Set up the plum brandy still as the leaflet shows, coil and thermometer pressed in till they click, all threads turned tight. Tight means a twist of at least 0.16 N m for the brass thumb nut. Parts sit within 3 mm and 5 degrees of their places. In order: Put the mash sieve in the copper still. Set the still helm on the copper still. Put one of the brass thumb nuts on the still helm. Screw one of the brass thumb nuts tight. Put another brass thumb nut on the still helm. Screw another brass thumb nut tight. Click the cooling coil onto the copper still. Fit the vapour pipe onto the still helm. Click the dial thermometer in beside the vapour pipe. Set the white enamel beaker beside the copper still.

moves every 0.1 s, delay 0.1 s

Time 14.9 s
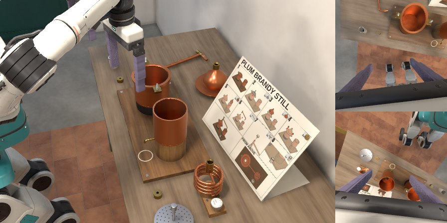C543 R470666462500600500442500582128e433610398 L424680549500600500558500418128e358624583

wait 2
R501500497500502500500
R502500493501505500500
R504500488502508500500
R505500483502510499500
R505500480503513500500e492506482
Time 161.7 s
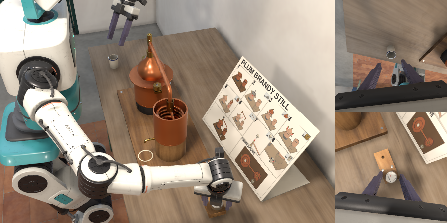C543 R536758421508595530597500476058e459678386 L438736621465587464572500431068e387664643

R500500500500500500460
R500500500500500500460
R500500500500500500460
R500500500500500500463
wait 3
R500492500
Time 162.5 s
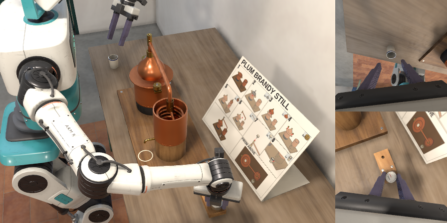C543 R536758421508595530597500476036e459678386 L438736621465587464572500431068e387664643

R500484501
R499477507
R497474515
R495470524
R493466532
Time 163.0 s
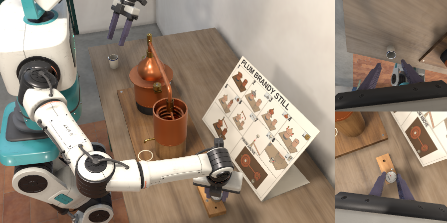C543 R535747425508595530597500476036e458674385 L438736621465587464572500431068e387664643

R492464537
R492465538e509489505
R492465538500499501500
R492465538
R492465538
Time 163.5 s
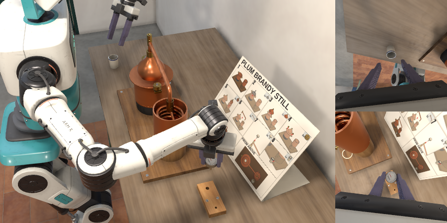C543 R531728445507595529597500476036e462669388 L438736621465587464572501431068e387664643

R492465538
R491466538
R490466539
R489467539
R488467539
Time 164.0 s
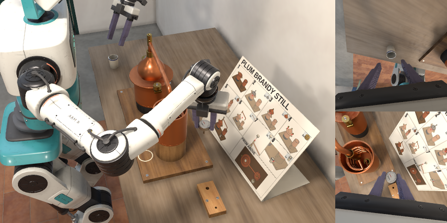C543 R526709466507595529597500476036e471664396 L438736621465587464572501431068e387664643

R486468539
R485469539e514483520
R483470539
R481471539
R479473539
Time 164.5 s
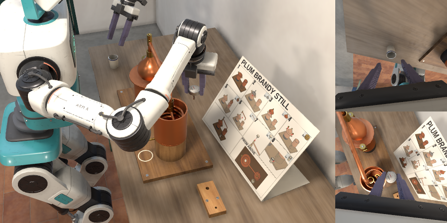C543 R517692487507595529597500476036e479656409 L438736621465587464572501431068e387665643

R478474539
R476475539
R473478539
R471480538
R470480538
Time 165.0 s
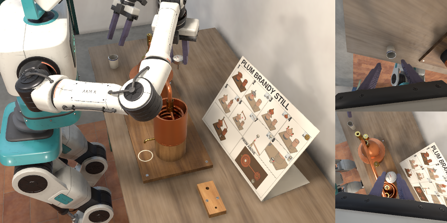C543 R504679509507595529597500476036e484647425 L438736621465587464572501431068e387664643

R469481538
R469483538
R469485537
R470487535
R475491528
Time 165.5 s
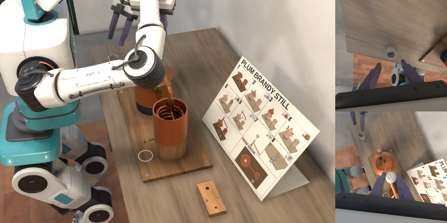C543 R487670529507595529597500476036e485637443 L438736621465587464572501431068e387664643

R482495520
R491498510
hold
hold
hold
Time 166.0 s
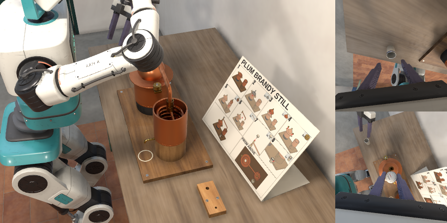C543 R480668536507595530597500476036e484635448 L438736621465587464572500431068e387665643

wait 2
R501500501
R501501503
R501502505
R501502506
R501502505
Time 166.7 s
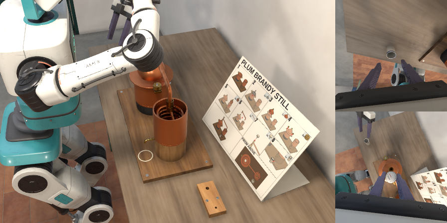C543 R481668538507595530597500476036e484635450 L438736621465587464572500431068e387665643

R501502505
R501502505
R501502505
R502502505
R502502505
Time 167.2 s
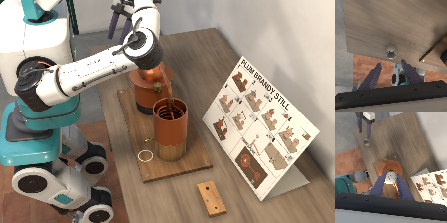C543 R481669540507595530597500477036e484635452 L438736621465587464572500431068e387665643

R501502505500501500500
R501503505
R501504505
R501504504
R501504503
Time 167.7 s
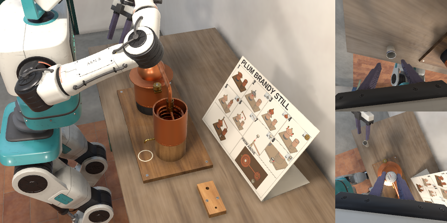C543 R482671543507595529597500476036e484636454 L438736621465587464572500431068e387665643

R500505502
R500505501
R500505500
R500505499
R500506500
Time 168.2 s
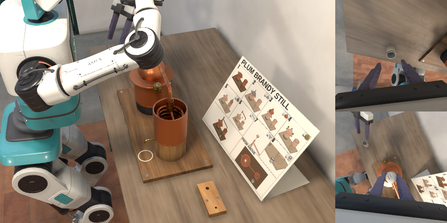C543 R482674544507595530597500476036e484637454 L438736621465587464572500431068e387664643

R500507500
R500508500500500500500
R500507500
R500507500
R500508500
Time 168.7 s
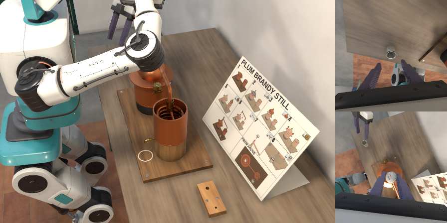C543 R482676544508595531597500476036e485638453 L438736620465587464572500431068e387664643

R500509500
R500510500
hold
R500505500
R500504500
R500502500
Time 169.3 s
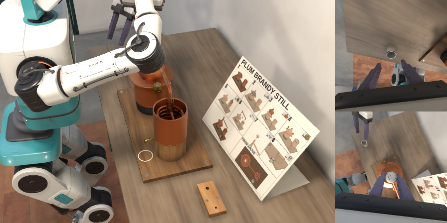C543 R482677544508595531597500476036e485639453 L438736621465587464572500431068e387665643

R500501500
R500500500
hold
hold
R500500500500500500518
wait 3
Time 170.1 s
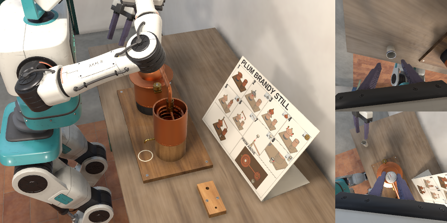C543 R482677544507595530597500476036e485639453 L438736621465587464572500431068e387665643

hold
hold
R500495500 L500507500
R500485500 L500519499
R500482494499500500500 L501526499
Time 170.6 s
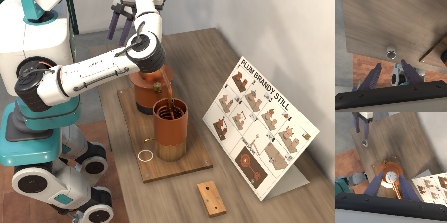C543 R482675544507595530597500476054e485637454 L438739620465587464572500431068e388665643

R500487483498500500500 L501526499
R501494469498500501500 L500519499
R501499455497500501500 L500509500500500499500
R500502447495500501500
R499505445495500501500
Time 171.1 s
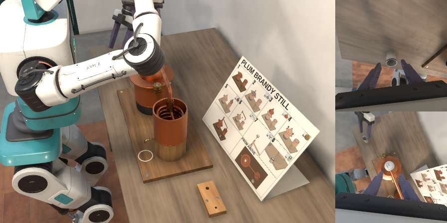C543 R483671528507596526597500475054e485637440 L438748620465587464572500431068e390667642

R498511446495500502500e496509457
R497517447494500502500e491505455
R494524450494500502500e487503456
R491530455495500501500
R491534457495500501500
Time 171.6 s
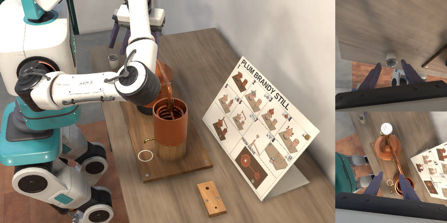C543 R481679500505598518597500475054e480642416 L438748620466587464572500431068e390666642

R493535458494500502500
R496534456494500502500
R500531454495500502500
R503527452495500502500
R505524451495500501500
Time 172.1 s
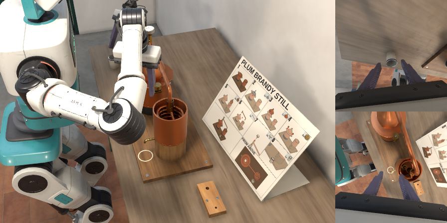C543 R479697476502600509597500475054e470654396 L438748620466587464572500431068e390666642

R508522451495500501500
R509521451495500501500
R508517457495500501500
R507512467496500501500
R505507480
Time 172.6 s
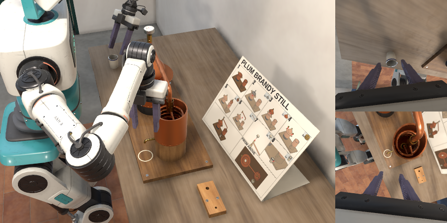C543 R483708451500600501597500476054e454661382 L438748620466587464572500431068e390666642

hold
R501500498
hold
hold
L498507497
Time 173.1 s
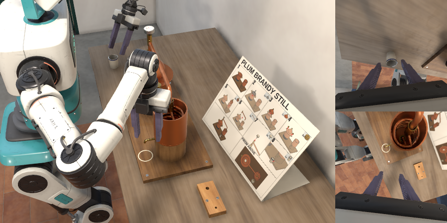C543 R484710447500600500597500476054e453661381 L438748620466587464572500431068e390666642

L495513494
L494516493
L494516493
L494515493
L494514494
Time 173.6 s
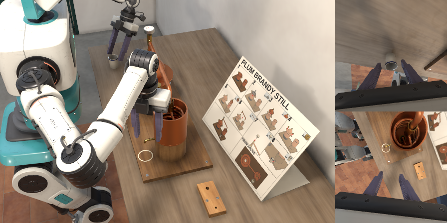C543 R484710447500600500597500476054e453661381 L435756617465587464572500431068e390668642

L495513495500500500500
L495511496500500500460
L497507497500500500460
L499503499500500500460
hold
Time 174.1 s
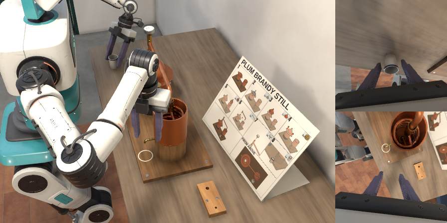C543 R484710447500600500597500476054e453661381 L433761615465587464572500431062e390669642

L500500500500500500460
L500500500500500500460
L500500500500500500490
L500500500500500500490
L500500500500500500490
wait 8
L500490499500499500500
L501478496500497500500
L502466489500493500500
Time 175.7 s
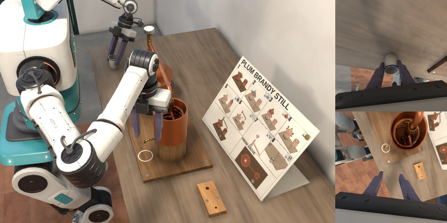C543 R484710447500600500597500476054e453661381 L433758614466587464573500431042e387668642

L504458482500490500500
L504454476499488500500
L505454472499488501500
L505455471499488501500
L505455471499488501500
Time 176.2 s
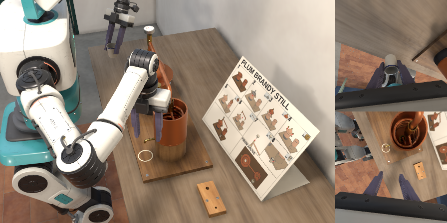C543 R484710447500600500597500476054e453661381 L436735603474587458585500447042e379665642

L505455470499487500500
L506456469499488500500
L506457469499488501500
L506457469499488501500
L506457468499487500500
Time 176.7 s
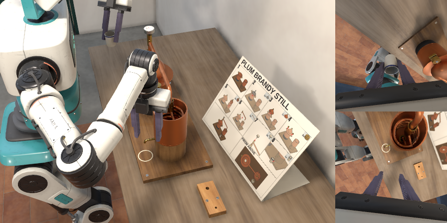C543 R484710447500600500597500476054e453661381 L439711586484587453595500468042e380663642

L507458467499487500500
Re499500500 L508460465499488500500e518486500
L509462463499488500500e521482499
Re500496501 L511466460499488500500
L512471457499488500500
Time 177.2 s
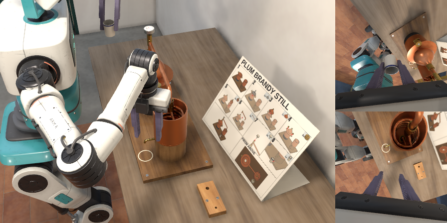C543 R484710447500600500597500476054e453661381 L443689567496587451600500491042e391655642

L514476455499487500500
L515483453499487500500
L517493451498487500500e534475486
L519502450498488500500
L520511453499488499500
